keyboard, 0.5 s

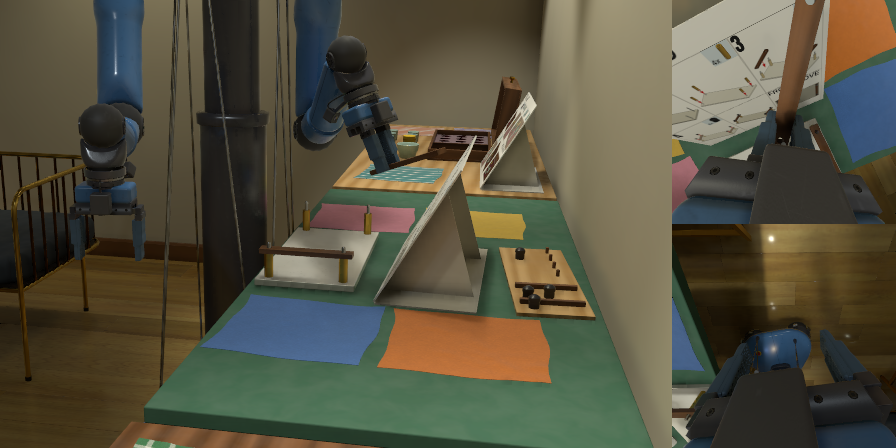R -392 423 1374, 0 100 0, -100 0 0, 94. L 105 292 1554, 37 91 -20, -71 14 -69, 23. Base. Camera 1338, 0 26 97, 100 -2 0

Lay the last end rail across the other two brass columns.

L> a82 f50 w33 i1 q10 j9 x23
